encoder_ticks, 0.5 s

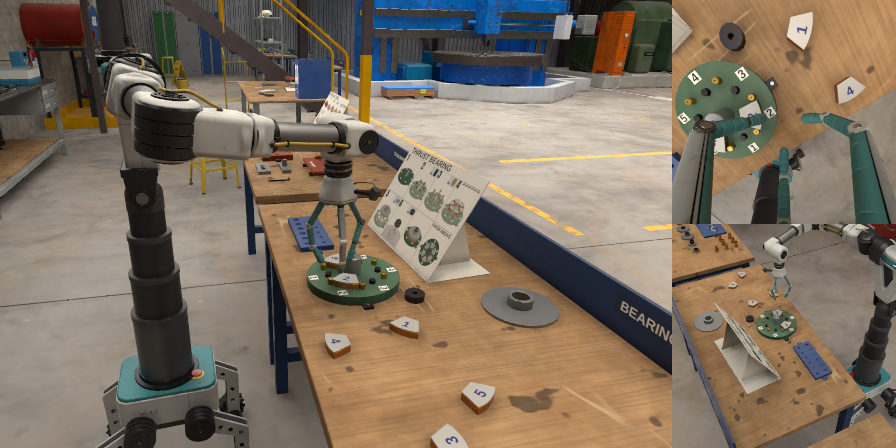R joints 72 83 -80 101 -94 82 -5, 428 -447 943, 0 0 -100, -92 -39 -1, 61, tips 0 -37 200, 32 18 200, -32 18 200. Torso joints 416. Base. Camera 123 -1410 1434, 28 89 -37, 96 -29 1
2870,2993,1139,3193,979,2982,1988,61,0,-37,200,32,18,200,-32,18,200,416,0,0,2048

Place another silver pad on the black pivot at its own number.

2818,3082,1142,3089,1021,2928,2466,62,0,-37,200,33,18,200,-32,19,200,416,0,0,2048
